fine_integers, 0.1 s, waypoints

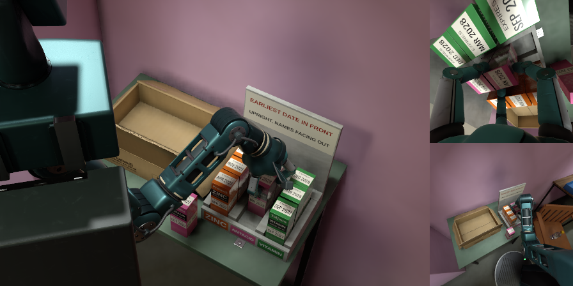R 239 -423 928, 13 -13 -98, 24 97 -10, 50, tips 0 -34 152, 27 16 152, -30 17 152. Camera -524 -100 2002, 63 -17 -76, -22 -98 3
23886,-42322,92778,3447,29716,-1710,4979,0,-3367,15182,2730,1576,15194,-2978,1719,15203

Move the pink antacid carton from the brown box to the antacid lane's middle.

23875,-42253,92858,3429,29748,-1847,5430,0,-3688,15210,2984,1707,15204,-3106,1836,15219
